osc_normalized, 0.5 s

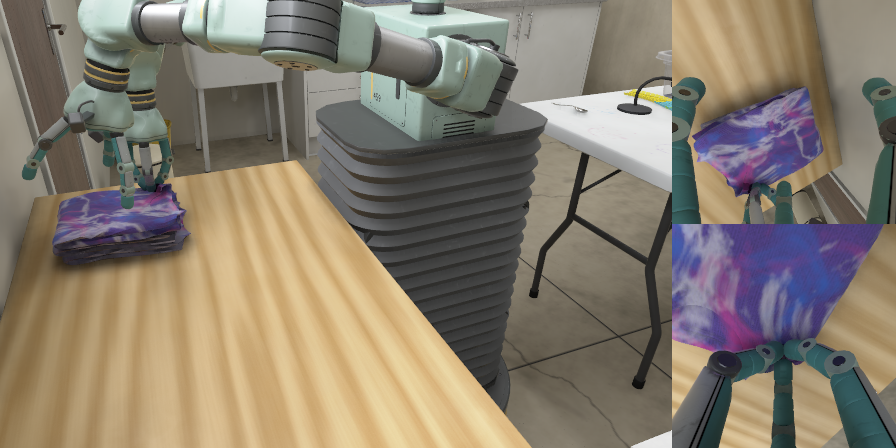R 582 -72 73, 4 8 -100, -7 -99 -8, 4, tips 0 -9 147, 9 3 147, -10 5 146. L 668 105 174, 34 -6 -94, 93 18 32, 142, tips 0 82 146, 71 -41 147, -71 -41 146. Base. Camera 582 949 509, -31 -82 -49, -93 36 0

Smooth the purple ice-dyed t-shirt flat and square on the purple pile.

[-0.021, 0.000, 0.012, 0.000, 0.000, 0.000, 1.00, 0.000, 0.000, 0.000, 0.000, 0.000, 0.000, 0.000, 0.000, 0.000, 0.000, 0.000, 0.000, 0.000, 0.000, 0.000, -1.00, 0.000, 0.000, 0.000, 0.000, 0.000, 0.000, 0.000, 0.000, 0.000, 0.000, 0.000, 0.000]
